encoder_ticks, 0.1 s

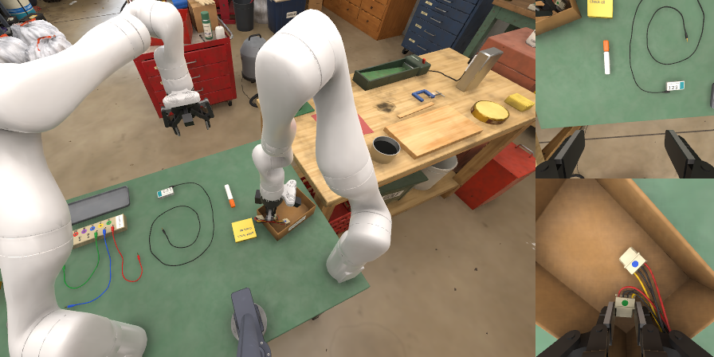R joints 51 30 24 136 -37 20 -112, 300 -172 3, 0 0 -100, -89 46 0, 22. L joints 26 40 -18 53 12 88 140, 543 11 252, 0 0 -100, 0 100 0, 85. Camera -90 -24 777, 56 -19 -80, -33 -95 0
2627,2389,2318,3598,1628,2274,772,22,2340,2506,1843,2648,2179,3054,3642,85

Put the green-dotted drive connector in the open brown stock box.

2627,2391,2317,3598,1627,2272,773,36,2340,2507,1843,2647,2179,3054,3642,85
